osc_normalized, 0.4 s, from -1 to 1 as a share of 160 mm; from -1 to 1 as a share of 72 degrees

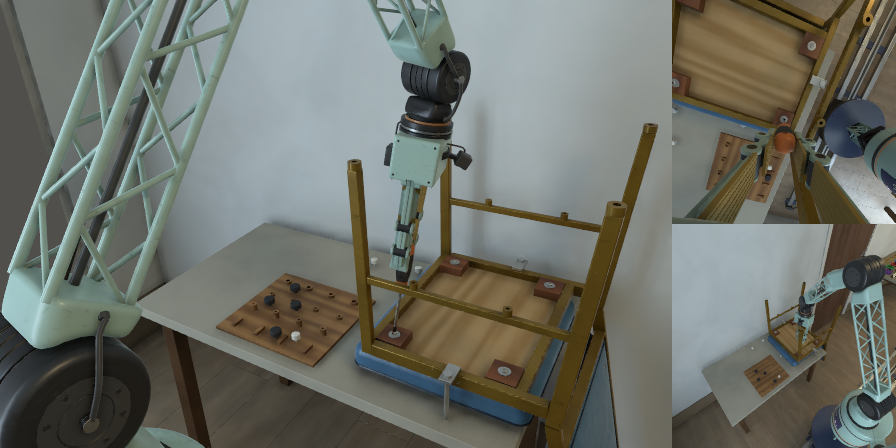R 408 -509 285, 2 16 -99, -82 57 7, 31. Base. Camera -447 -189 803, 87 -20 -44, -25 -97 -6

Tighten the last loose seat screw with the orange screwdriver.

[0.014, -0.020, -0.002, 0.010, 0.068, -0.494, 1.00, 0.000, 0.000, 0.000]
